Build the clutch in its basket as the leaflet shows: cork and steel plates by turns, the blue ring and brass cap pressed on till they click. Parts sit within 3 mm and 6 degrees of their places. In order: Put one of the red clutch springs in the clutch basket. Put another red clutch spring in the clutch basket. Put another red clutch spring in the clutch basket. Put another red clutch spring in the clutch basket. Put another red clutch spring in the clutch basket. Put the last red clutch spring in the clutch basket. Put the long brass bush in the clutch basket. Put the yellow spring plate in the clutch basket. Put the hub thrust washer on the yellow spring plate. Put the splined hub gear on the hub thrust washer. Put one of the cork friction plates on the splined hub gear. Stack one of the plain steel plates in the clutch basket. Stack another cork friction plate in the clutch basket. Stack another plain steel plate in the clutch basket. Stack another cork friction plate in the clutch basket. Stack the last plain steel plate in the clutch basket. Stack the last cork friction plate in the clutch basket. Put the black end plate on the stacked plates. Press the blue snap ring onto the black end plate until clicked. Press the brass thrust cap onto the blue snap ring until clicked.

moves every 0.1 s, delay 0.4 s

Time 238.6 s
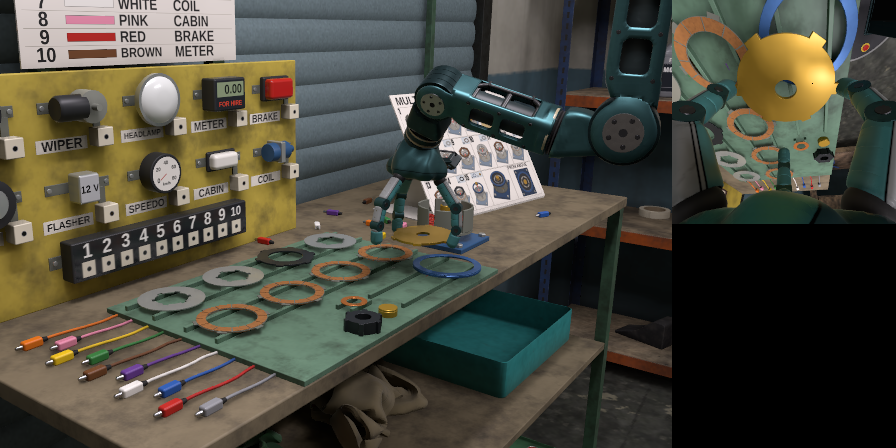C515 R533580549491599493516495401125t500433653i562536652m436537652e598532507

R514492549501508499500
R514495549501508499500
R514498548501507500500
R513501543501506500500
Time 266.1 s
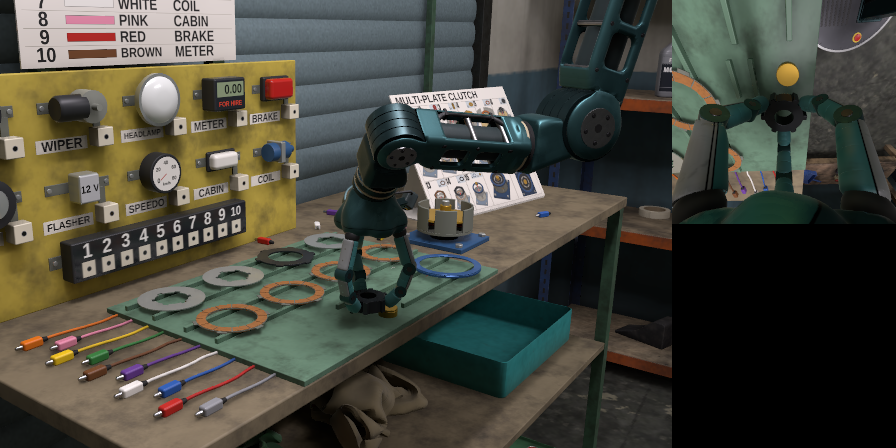C515 R514588499500600500531500405043t500471653i525514654m473516654e583530501

R519490549501514500500
R519490549500514500500
R519490550500514500500
R519490550501515499500
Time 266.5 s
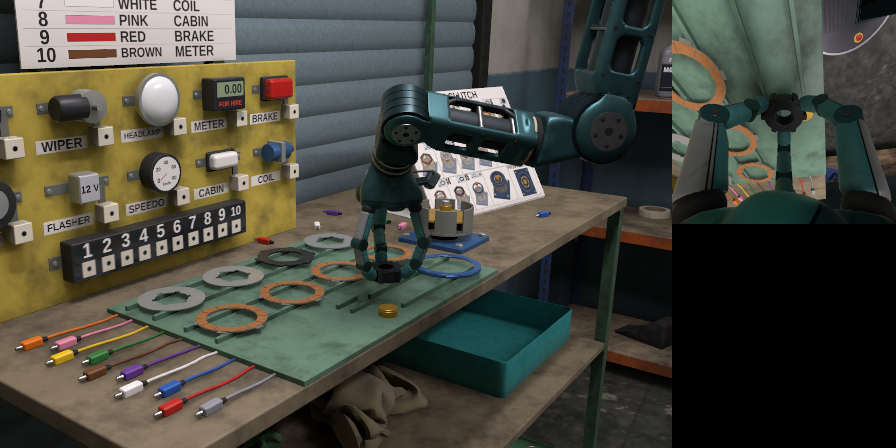C515 R522584519499600500512500401043t500471653i525514654m473516654e590531505

R519490550501515499500
R519489550501515500500
R519490550501514500500
R519490550501514500500
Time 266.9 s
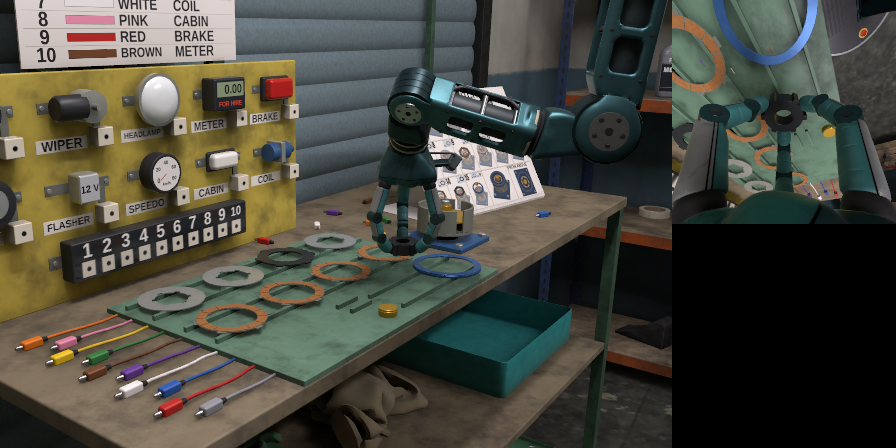C515 R530580539500600499492499400043t500471653i525514654m473516654e592532507

R519491551501513500500
R519492550501513499500
R518492550501513499500
R518493550501512500500
